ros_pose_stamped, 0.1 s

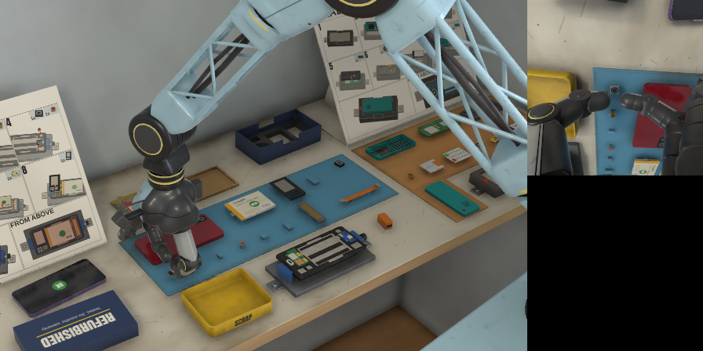R 674 260 885, 0 0 -100, 100 -10 0, 12, tips 0 -19 158, 30 116 165, 0 16 160, -30 125 157. Camera -302 940 1872, 61 -56 -56, -67 -74 1
pose: {position: {x: 0.6742, y: 0.2601, z: 0.8854}, orientation: {x: 0.741, y: 0.671, z: -0.001, w: 0.001}}
gripper: {position: 0.0117}
thumb: {thumb_x: 0.0000, thumb_y: -0.0186, thumb_z: 0.1579}
index: {index_x: 0.0303, index_y: 0.1156, index_z: 0.1647}
middle: {middle_x: 0.0000, middle_y: 0.0165, middle_z: 0.1604}
ring: {ring_x: -0.0303, ring_y: 0.1247, ring_z: 0.1567}

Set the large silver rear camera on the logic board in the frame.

pose: {position: {x: 0.6737, y: 0.2601, z: 0.8851}, orientation: {x: 0.741, y: 0.672, z: 0.003, w: 0.001}}
gripper: {position: 0.0122}
thumb: {thumb_x: 0.0000, thumb_y: -0.0188, thumb_z: 0.1580}
index: {index_x: 0.0303, index_y: 0.1213, index_z: 0.1596}
middle: {middle_x: 0.0000, middle_y: 0.0160, middle_z: 0.1604}
ring: {ring_x: -0.0303, ring_y: 0.1242, ring_z: 0.1569}
